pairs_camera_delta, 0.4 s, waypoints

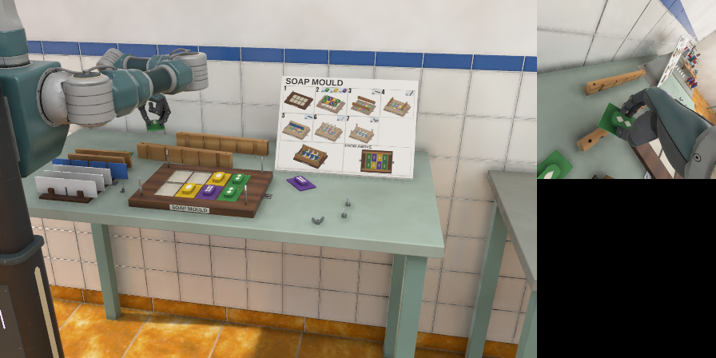R -365 -187 1707, 3 91 42, 97 -13 22, 21, tips 15 28 124, 24 64 126, 6 64 125, -10 41 57, -21 41 51. Base. Camera 669, -1 -91 -42

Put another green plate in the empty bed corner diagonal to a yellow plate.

position x=+60 y=+47 z=-98 rotation rx=-1.6 ry=+14.7 rz=+5.0 grip=-15 thumb thumb_x=+2 thumb_y=+16 thumb_z=-5 index index_x=-2 index_y=-10 index_z=-3 middle middle_x=+0 middle_y=-8 middle_z=-3 ring ring_x=+0 ring_y=+2 ring_z=-1 little little_x=+0 little_y=+1 little_z=-1 | base forward=+0 left=+0 turn_left=+0.0
